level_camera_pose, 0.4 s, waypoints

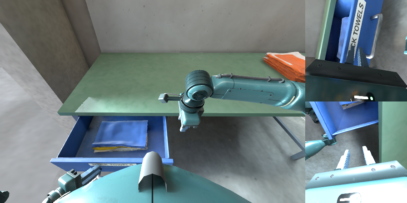R 117 392 270, 0 99 13, 2 -13 99, 40. L -228 544 145, 48 47 74, 0 85 -53, 12. Base. Head 0 45. Camera 1285, 0 71 71, 100 0 0
R529598318500599513502487599040 L443636286548547574500585447012 B500500500 E500500

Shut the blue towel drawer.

L443636300548546574500585447012
